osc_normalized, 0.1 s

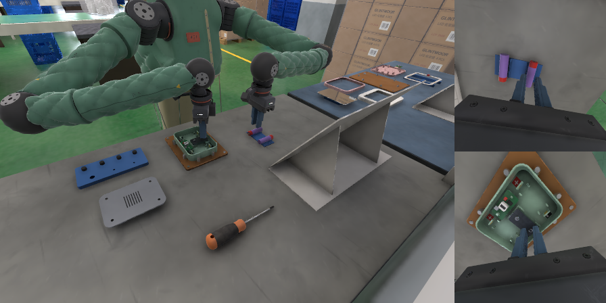R 551 -314 50, 0 0 -100, -73 69 0, 12. L 635 -121 52, 0 0 -100, -98 18 0, 17. Camera 1042 -679 473, -54 54 -64, 69 72 3

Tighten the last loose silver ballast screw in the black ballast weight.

[0.001, -0.003, -0.009, 0.001, 0.000, 0.328, 0.78, 0.000, 0.000, 0.000, 0.000, 0.000, 0.000, 0.68]
